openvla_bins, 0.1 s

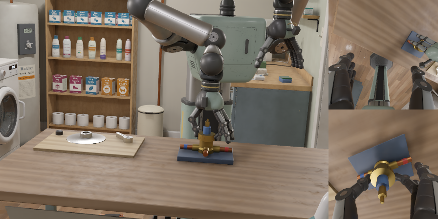R 142 81 1612, -5 98 21, 92 13 -38, 48, tips 0 -35 145, 23 78 145, 0 31 146, -23 78 145. L 382 -155 1638, -4 97 23, -96 2 -27, 126, tips 0 76 145, 23 -74 147, 0 -74 147, -23 -74 147. Base. Camera 1393, 4 -97 -22

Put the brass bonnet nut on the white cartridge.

128 129 128 127 170 137 67 128 122 131 128 128 128 128 135 133 128 128 128 128 128 128 128 128 128 255 128 128 128 128 128 128 128 128 128 128 128 128 128 128 128
